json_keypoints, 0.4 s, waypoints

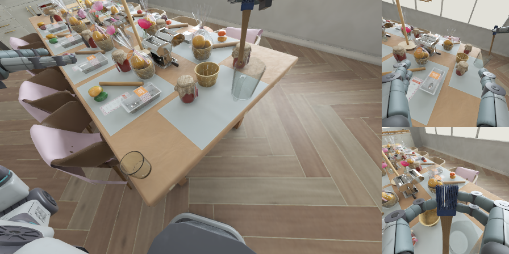R 817 9 1091, 86 30 -41, 33 -94 0, 30, tips 0 -22 128, 12 26 129, -12 25 129. L 489 442 1075, 90 -27 -34, -24 -96 12, 126, tips 0 75 145, 12 -74 147, -12 -74 147. Camera 274 25 1210, 51 22 -83, 25 -96 -10
{"right": {"points": [714.0, -26.5, 1140.6, 808.8, 33.1, 1090.8, 825.4, -14.3, 1090.9], "thumb": [0.0, -21.6, 128.0], "index": [11.5, 26.4, 129.2], "middle": [-11.5, 25.1, 129.4]}, "left": {"points": [381.4, 473.8, 1115.7, 471.9, 371.2, 1083.7, 507.0, 511.9, 1065.7], "thumb": [0.0, 75.2, 145.4], "index": [11.5, -74.1, 146.5], "middle": [-11.5, -74.1, 146.5]}}

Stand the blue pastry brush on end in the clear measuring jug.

{"right": {"points": [765.9, -70.5, 1142.9, 858.1, -8.5, 1094.1, 872.9, -40.7, 1094.0], "thumb": [0.0, -10.7, 122.7], "index": [11.5, 15.7, 125.4], "middle": [-11.5, 15.2, 125.5]}, "left": {"points": [381.1, 473.9, 1115.7, 471.7, 371.4, 1083.7, 506.8, 512.1, 1065.7]}}
